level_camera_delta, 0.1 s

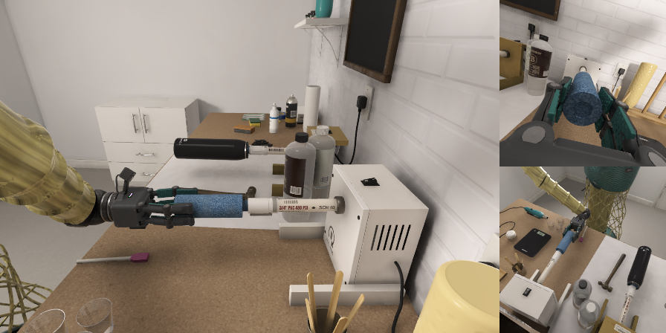R -136 331 503, 100 0 1, 1 0 -100, 48. Camera 504, 0 43 90, 100 1 0

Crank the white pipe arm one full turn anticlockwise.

R501500501451500500490
